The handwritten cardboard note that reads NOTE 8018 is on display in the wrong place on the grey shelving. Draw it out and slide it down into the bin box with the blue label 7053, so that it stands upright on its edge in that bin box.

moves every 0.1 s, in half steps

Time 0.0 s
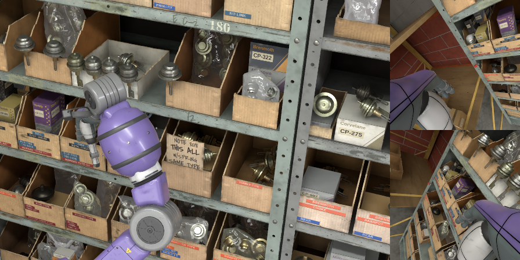C531 R448707567500600500461500592096t515488623i521606624m504606625r487607622e488718514 L360713559500600500539500408096t515512623i521394624m504394625r487393622e318710505

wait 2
Ri501500500r500489501
Ri502500500m501500500r500458494
Ri502500500m502500500r502437467
Rm502500500r503451448
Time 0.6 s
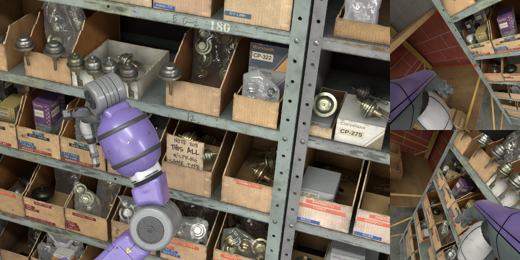C531 R448707567500600500461500592096t515488623i523605624m505606625r488561613e488718514 L360713559500600500539500408096t515512623i521394624m504394625r487393622e318710505

Rr502479458
Rr501497480
Rr500499493
Ri500498501r500500495
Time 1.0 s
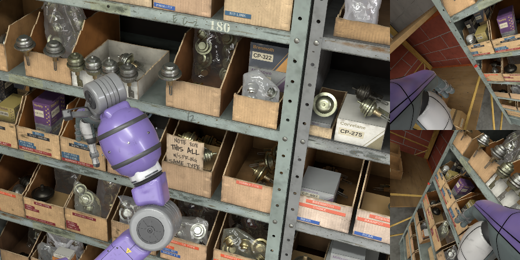C531 R448707567500600500461500592096t515488623i523606624m506606625r490540569e488718514 L360713559500600500539500408096t515512623i521394624m504394625r487393622e318710505

R503500500500502503500t500506501i500491501m500494500
R509502501501504506500t500511501i500486501m500488500
R518504503502506511500t500512501i501488500m500488500
R528506502504508515500t500513500i501490500m500488500
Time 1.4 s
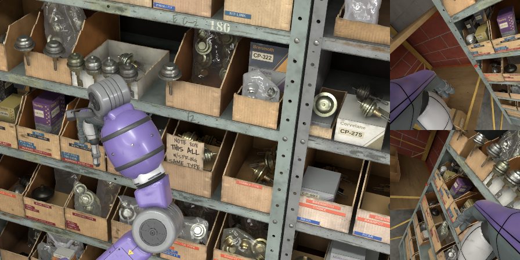C531 R449707567495600501464497593080t515498624i523592626m506596625r490540566e490720514 L360713559500600500539500408096t515512623i521394624m504394625r487393622e318710505

R538508502507512522500t500512500i500489500m500488500
R545510502507516529500t500513500i500489500m500488500
R549512503507518532500t500512500i500489500m500488500
R551512504509518533500t500511500i500488500m500488500
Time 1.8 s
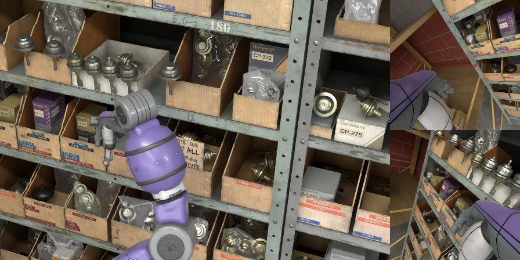C531 R458709568476597508476487596051t515513624i524578626m506581625r490540566e499731513 L360713559500600500539500408096t515512623i521394624m504394625r487393622e318710505

R551512504509518533500t500510500i500489500m500488500
R551512504507518532500t500509500i500494500m500495500
R549512503508518530500t500503500i500497500m500495500
R549514503507518532500t500503500
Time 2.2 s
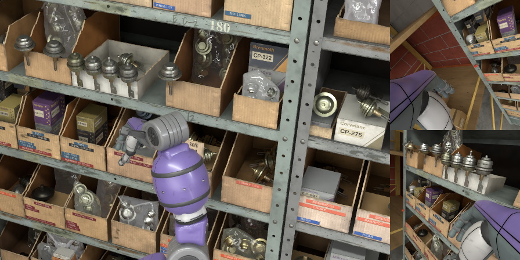C531 R468711569454587518494476597030t515524624i524568626m506570625r490540566e506746516 L360713559500600500539500408096t515512623i521394624m504394625r487393622e318710505

R549514503507518532500t500503499i500497499m500497499
R549514503507518532500t501513497i499493498m500494498r500501498
R548514504507518529500t500503500i500499500m500498500r500501500
R547514503507518529500t501507498i500497499m500496499r500500498
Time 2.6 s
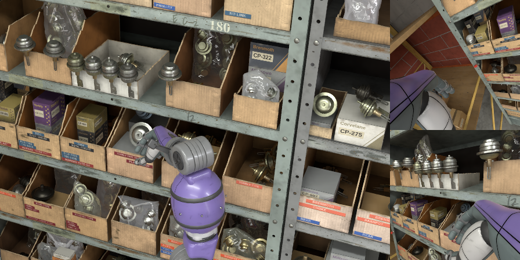C531 R479714570438572530514472595017t516532623i523563624m506565624r490541565e508760526 L360713559500600500539500408096t515512623i521394624m504394625r487393622e318710505

R536510501506516523500t499494502i500504501m500503501r500500501
R520504499504510512500e501520513
R512504501501506508500e511514481
R513504499501504508500t500498500e511514474
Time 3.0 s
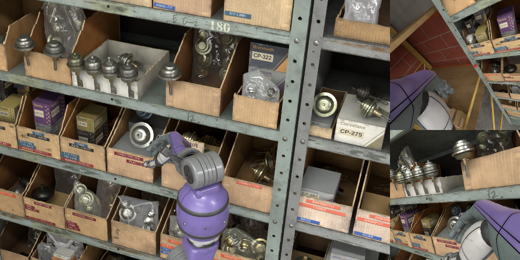C531 R484715571432562538525472592025t515527625i523567625m506567625r490541566e508767531 L360713559500600500539500408096t515512623i521394624m504394625r487393622e318710505

R513504499503504507500e510512475
R512506501501504506500e510512468
R512506501500504507500
R512504501501504508500
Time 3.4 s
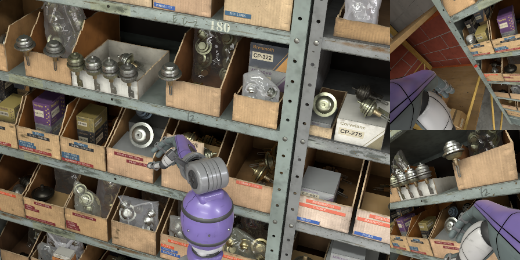C531 R486716571429558540530472591026t515526624i523567625m506567625r490541566e510770525 L360713559500600500539500408096t515512623i521394624m504394625r487393622e318710505

R512502501503504507500
R522506501504508515500
R538512502507514525500
R546516501508516530500
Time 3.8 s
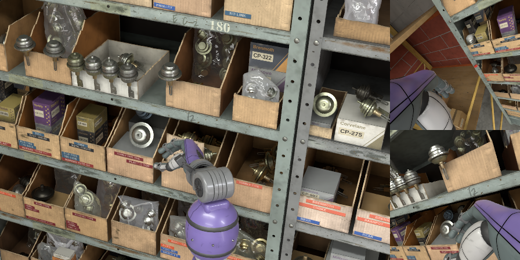C531 R491717572426548547538473588026t515526624i523567625m506567625r490541566e511775517 L360713559500600500539500408096t515512623i521394624m504394625r487393622e318710505

R548516502509518533500
R547514503509518533500
R545516505507520532500
R544516504507520532500
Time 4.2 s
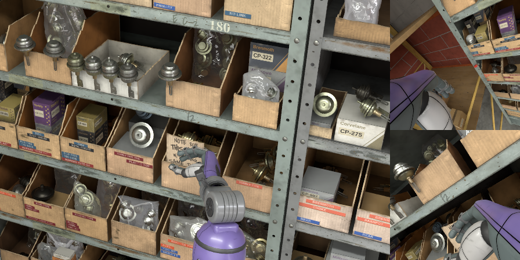C531 R501719573424526559556480580026t515526624i523567625m506567625r490541566e511784507 L360713559500600500539500408096t515512623i521394624m504394625r487393622e318710505

R545516502509518533500
R545514502509518533500
R545514502507518532500e491534481
R539512503507516529500e492528487
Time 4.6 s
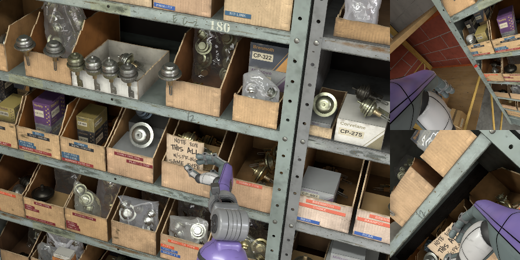C531 R511722574429504570570491571026t515526624i523567625m506567625r490541566e510793501 L360713559500600500539500408096t515512623i521394624m504394625r487393622e318710505

R532512503506514523500e492526487
R523510502503510517500
R514504500502506511500
R507502500501504506500
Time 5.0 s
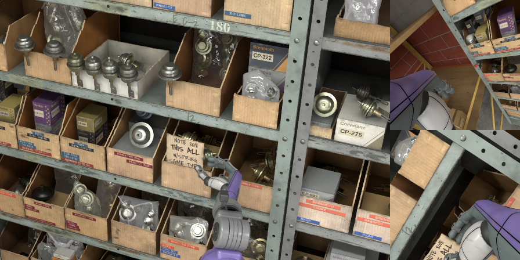C531 R517723575435492576576499565026t515526624i523567625m506567625r490541566e508797499 L360713559500600500539500408096t515512623i521394624m504394625r487393622e318710505

R502500501500502503500
R500500500
hold
R500500500
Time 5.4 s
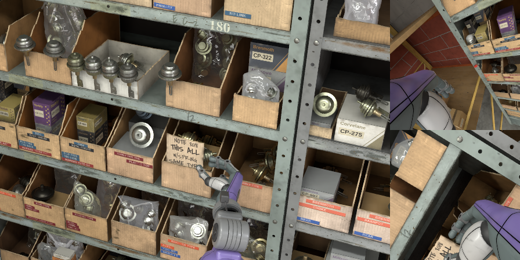C531 R517723575436491576576500564026t515526624i523567625m506567625r490541566e508797498 L360713559500600500539500408096t515512623i521394624m504394625r487393622e318710505

R501498506498496496500
R504498512495488494500
R511496520490482490500
R513494526486476488500
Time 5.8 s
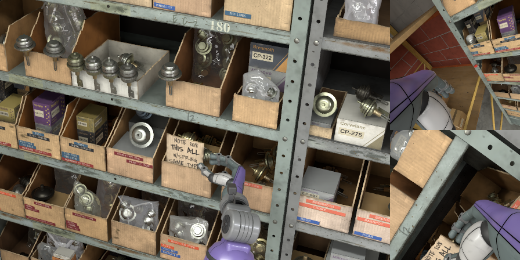C531 R518723578428499569569500572026t515526624i523567625m506567625r490541566e510792502 L360713559500600500539500408096t515512623i521394624m504394625r487393622e318710505

R511494532486472485500
R511494537487472484500
R509494536490472483500
R506494536488472482500
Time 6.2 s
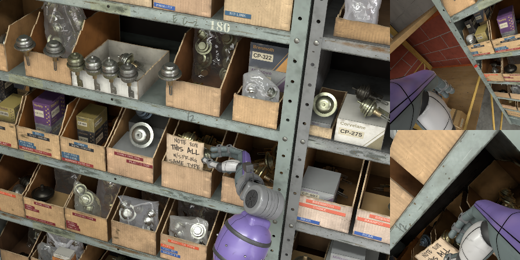C531 R520722585415514551552499586026t515526624i523567625m506567625r490541566e511779515 L360713559500600500539500408096t515512623i521394624m504394625r487393622e318710505

R503496534490476483500
R495498531492478487500t500501500i500499500m500499500
R489502526494484491500t500504499i500498499
R481506521497490493500t500501500i500499500
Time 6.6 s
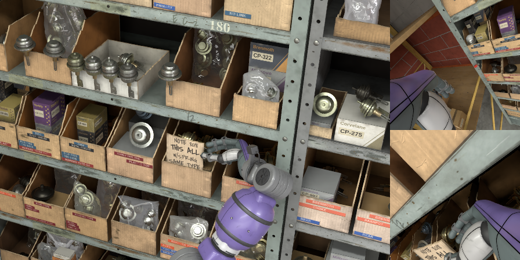C531 R518723591411525537538500592023t515528624i523566625m506567625r490541566e508768530 L360713559500600500539500408096t515512623i521394624m504394625r487393622e318710505

R479504512t500501500
R480504508t501510498i500495499m500495498r500500498
R484506506500500500500t500502500i500497500m500497500r500499500
R485506507t500502501i500496501m500496501
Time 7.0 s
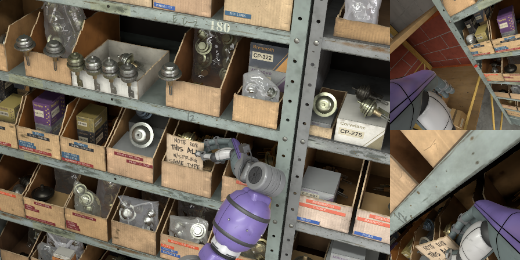C531 R514724592410526536537500593015t515533623i523563625m506563625r490540565e509770527 L360713559500600500539500408096t515512623i521394624m504394625r487393622e318710505

R489504505t500498501i500501501m500501501r500500501
Rt501512497i499494498m500495498r500501499
Rt500501500i500499500m500499500r500501500
Rr500500501
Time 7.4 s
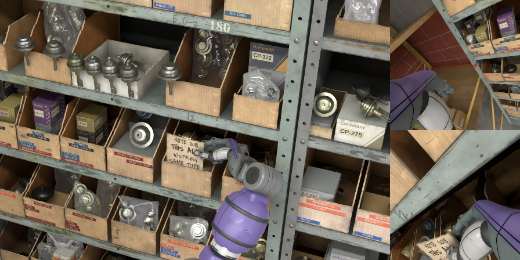C531 R513724593410526536537500593009t515537623i523560625m506561625r490541565e510771525 L360713559500600500539500408096t515512623i521394624m504394625r487393622e318710505

Rt499499502i501497501m500497501
Ri501494500m500495500
Rt500505500i500493500m500495500
Rt500506500i500493500m500495500
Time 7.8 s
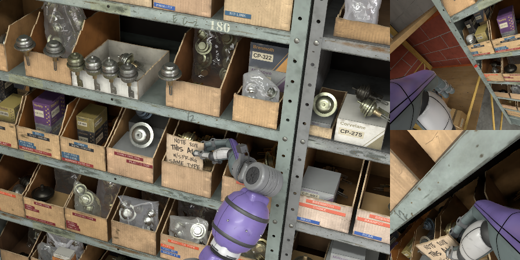C531 R513724593410526536537500593003t515538625i524555626m506556625r490540566e510771525 L360713559500600500539500408096t515512623i521394624m504394625r487393622e318710505

Rt500506500m500495500
Rt500503499
Rt501515494i497491496m500495497r500500498
Rt503527488i496486494m499490494r500500497
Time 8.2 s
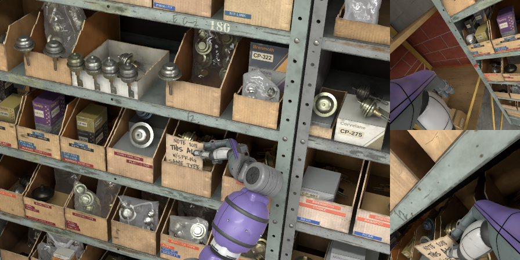C531 R513724593410526536537500593000t515539625i524552626m506553625r490540565e510771525 L360713559500600500539500408096t515512623i521394624m504394625r487393622e318710505

Rt504533483i495484492m499488492r500500497
Rt504532484r500500497
Ri496482492m499487492r500500497
Rr500500497
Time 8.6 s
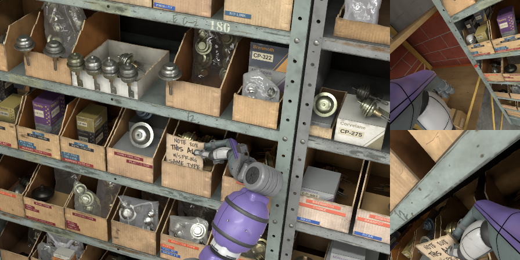C531 R513724593410526536537500593000t515541624i523553626m504553625r490540561e510771525 L360713559500600500539500408096t515512623i521394624m504394625r487393622e318710505

Rr500500497
hold
R500498500i493484492m502488493r500501497
R503494500500500503500
